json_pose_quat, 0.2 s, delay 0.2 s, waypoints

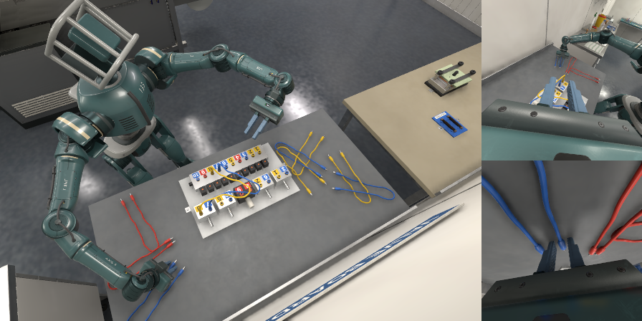R 528 -406 895, 5 48 -88, -100 10 0, 23. L 601 80 1261, -10 -91 -40, -99 11 0, 23. Base. Camera 814 -380 1955, -24 44 -87, 87 50 1
{"right": {"position": [0.528, -0.406, 0.895], "rotation": [0.185, -0.651, 0.717, 0.168], "gripper": 0.023}, "left": {"position": [0.601, 0.080, 1.261], "rotation": [0.408, 0.558, -0.625, 0.363], "gripper": 0.023}, "base": [0.000, 0.000, 0.000]}

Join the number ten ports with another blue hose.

{"right": {"rotation": [0.187, -0.652, 0.716, 0.166], "gripper": 0.000}, "left": {"rotation": [0.402, 0.562, -0.624, 0.364], "gripper": 0.032}}
